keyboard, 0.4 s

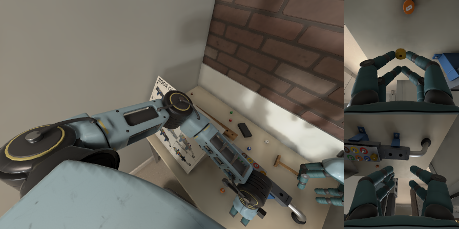R 435 444 46, -25 94 -23, 69 1 -72, 33, tips 19 -24 131, 19 25 131, -19 24 131, -19 -24 131. L 269 591 -14, 21 94 -26, 78 0 63, 17, tips 19 15 131, 19 -19 131, -19 -6 130, -19 6 130. Base. Camera 1496, 0 80 60, 100 0 0

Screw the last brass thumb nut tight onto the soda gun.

R> d11 s6 L> d36 r64 w78 x15 thumb 0 -2 -1 index 0 4 -1 middle 0 4 -2 ring 0 -4 -2
